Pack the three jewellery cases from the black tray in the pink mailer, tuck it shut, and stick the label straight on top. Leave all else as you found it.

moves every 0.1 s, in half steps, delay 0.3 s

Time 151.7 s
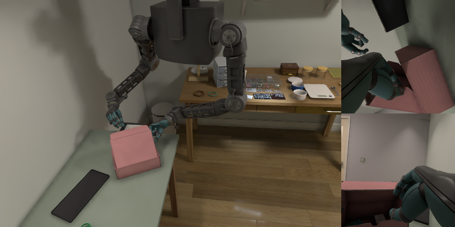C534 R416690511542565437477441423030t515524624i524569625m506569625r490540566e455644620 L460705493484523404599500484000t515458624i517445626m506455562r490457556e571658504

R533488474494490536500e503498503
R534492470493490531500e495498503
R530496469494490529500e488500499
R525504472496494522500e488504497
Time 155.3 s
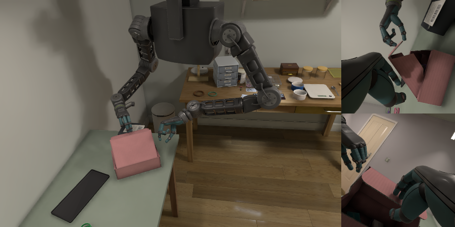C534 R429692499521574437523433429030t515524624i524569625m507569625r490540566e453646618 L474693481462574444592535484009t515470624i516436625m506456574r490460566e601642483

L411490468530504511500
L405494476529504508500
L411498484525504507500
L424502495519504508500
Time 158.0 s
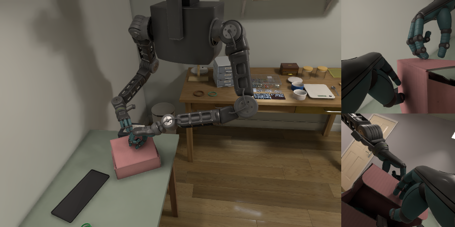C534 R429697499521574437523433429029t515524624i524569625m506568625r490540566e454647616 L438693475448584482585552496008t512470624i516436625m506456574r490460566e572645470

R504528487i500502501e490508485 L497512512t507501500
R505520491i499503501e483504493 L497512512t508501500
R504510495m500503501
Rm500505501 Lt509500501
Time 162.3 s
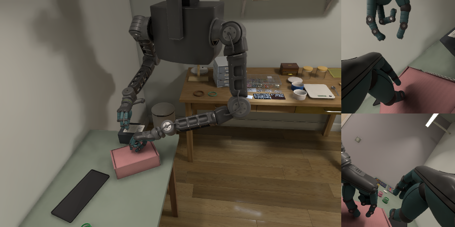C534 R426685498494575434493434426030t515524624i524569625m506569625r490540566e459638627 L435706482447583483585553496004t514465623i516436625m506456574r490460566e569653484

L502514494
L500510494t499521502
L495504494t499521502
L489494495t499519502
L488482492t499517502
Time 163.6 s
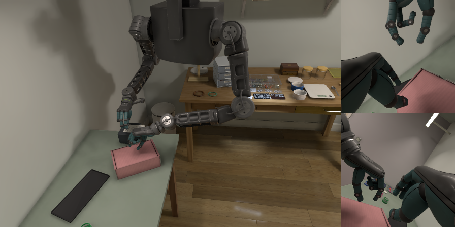C534 R426684498494575434493434426030t515524624i524569625m506569625r490540566e459638627 L438695475450584478585552504015t515476625i516436625m506456574r490460566e573650477

L576492439499474502500e559492526
L572492440498474499500e552490523
L567492442498476499500e542488519
L554494451500480500500
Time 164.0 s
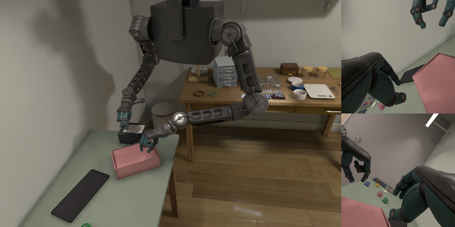C534 R426685498494575434493434426030t515524624i524569625m506569625r490540566e459638627 L456693462455584469583552520009t515470625i516436625m506456574r490460566e588648482

L537496467500486500500
L520498481500492500500
hold
L502500501
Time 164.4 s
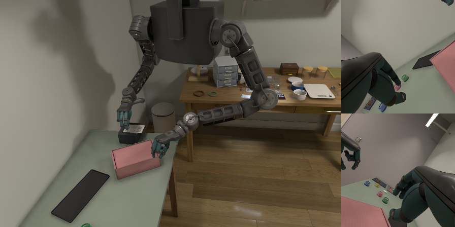C534 R426685498494575434493434426030t515524624i524569625m506569625r490540566e459638627 L470691450461584462578552534009t515470625i516436625m506456574r490460566e598645486

hold
hold
B499502496
B497509485
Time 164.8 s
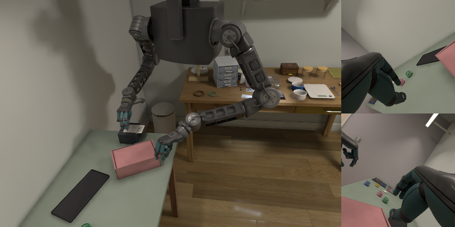C534 R426685498494575434493434426030t515524624i524569625m506569625r490540566e459638627 L473691447462584460577552537009t515470625i516436625m506456574r490460566e599645486

B494518470
B491527455
B488534443
B484538435
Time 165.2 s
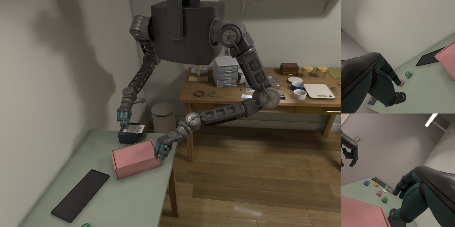C534 R426684499493575434492434426030t515524624i524569625m506569625r490540566e462638628 L472691448462584461578552535009t515470625i516436625m506456574r490460566e600645485

B480540431
L502500501500500500500 B479539431
B479535435
R499500498 B480529443
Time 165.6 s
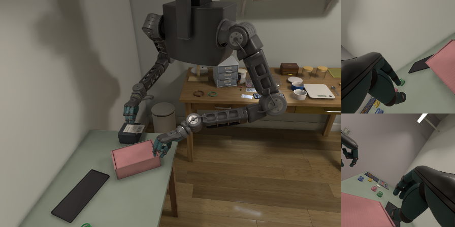C534 R433685511483575436480434428030t515524624i524569625m506569625r490540566e489638633 L471691453456584467582552522009t515470625i516436625m506456574r490460566e602645469

B483522455
L498500501 B488515469
B494507485
hold
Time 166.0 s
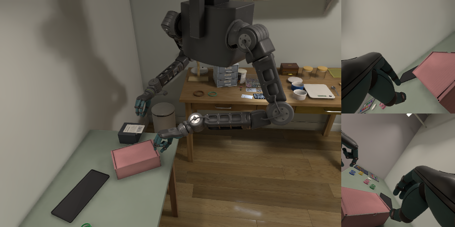C534 R446685528470575441466434433030t515524624i524569625m506569625r490540566e524638636 L471691463451584476585552506009t515470625i516436625m506456574r490460566e603645453

hold
hold
hold
hold
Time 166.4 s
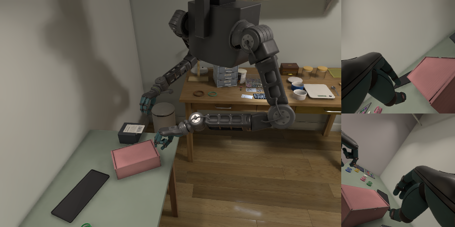C534 R450685533467575442462434436030t515524624i524569625m506569625r490540566e535638636 L471691467449584480585552501009t515470625i516436625m506456574r490460566e602645449

hold
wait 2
R497504497500504500500
R492510493501508498500
R489514488501512496500
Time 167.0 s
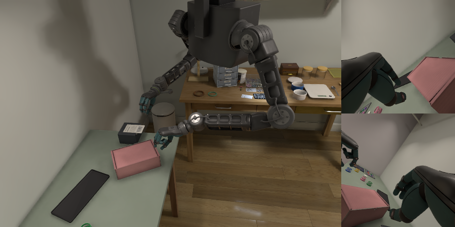C534 R450685532467575442462434435030t515524624i524569625m506569625r490540566e534638636 L471691467449584480585552501009t515470625i516436625m506456574r490460566e602645449

R485518487502518494500e487510494
R484522483502524494500e486514490
R483526480502526494500e485518487
R485528481502530494500e482518482
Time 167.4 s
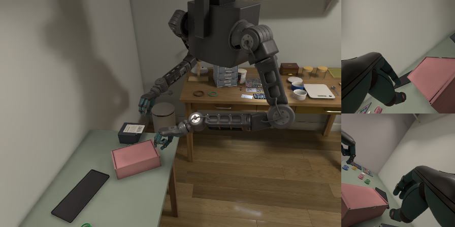C534 R448687531465575445458434437030t515524624i524569625m506569625r490540566e534640634 L471691467449584480585552501009t515470625i516436625m506456574r490460566e602645449

R486530483504532495500e483520478
R489528482503534497500e480520475
R492528483503536497500e478520477
R496524486502536499500e476520474
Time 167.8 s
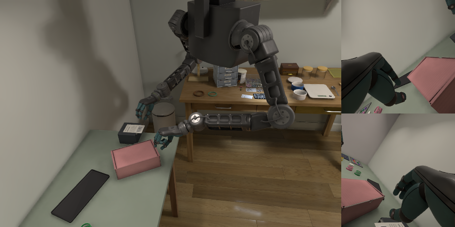C534 R445691528459577451446437445030t515524624i524569625m506569625r490540566e530643631 L471691467449584480585552501009t515470625i516436625m506456574r490460566e602645449

R500520492502536499500e476520474
R504514495504536501500e476520474
R507508498503534505500e476518474
R510504501502532507500e478516475
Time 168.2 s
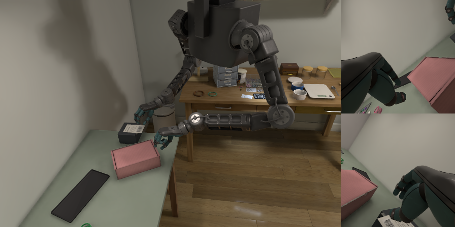C534 R442698525449579467430439462030t515524624i524569625m506569625r490540566e526648626 L471691467449584480585552501009t515470625i516436625m506456574r490460566e602645449

R513500504502532507500e478514475
R515496504502528509500e480514477
R517492505502524509500e483512480
R516492509500522508500e484508483
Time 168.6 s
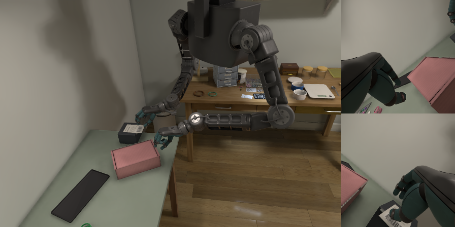C534 R443700525440578482425437480030t515524624i524569625m506569625r490540566e521651621 L471691467449584480585552501009t515470625i516436625m506456574r490460566e602645449

R514492508500520508500e486506483
R511494505500514508500e489506486
R509496505499510504500e492504491
R505496504499506502500e495502494
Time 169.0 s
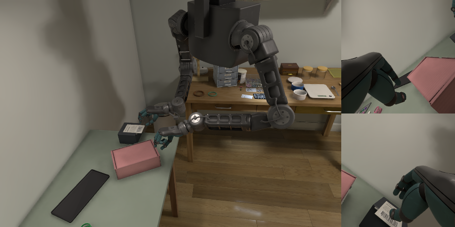C534 R447699527433574495426433494030t515524624i524569625m506569625r490540566e517654616 L471691467449584480585552501009t515470625i516436625m506456574r490460566e602645449

hold
hold
R502512501500504500500t500502500i500497500m500497500
R500524500500510500500t501502500i500498500m500499500
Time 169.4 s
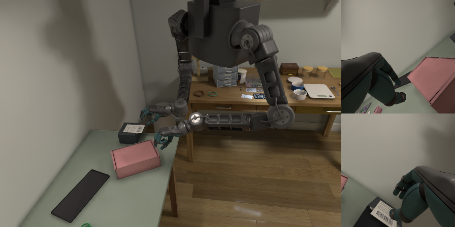C534 R449697528430571500429430501030t515524624i524569625m506569625r490540566e515655614 L471691467449584480585552501009t515470625i516436625m506456574r490460566e602645449

R501538498500514500500t501508499i499496499m500496499r500501498
R501546498502518501500t500501500i500499500m500499500r500501500
R496544499502518501500t501506499i499496499m500496499r500500499
R492538500500514500500t500501500i500499500m501500500r500500501
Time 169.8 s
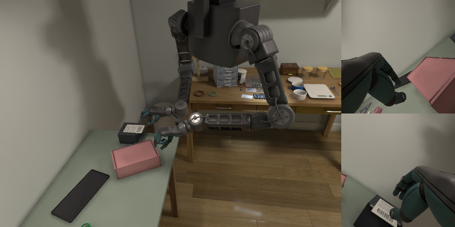C534 R449700528429571503429429503027t515526624i524567625m506568625r490540566e516655612 L471691467449584480585552501009t515470625i516436625m506456574r490460566e602645449

R482524503500508500500t500507498i500497499m500497499r500500498
R476514505t499496501i501502501m500501501r500500501
R472508504
R474506505m500502501
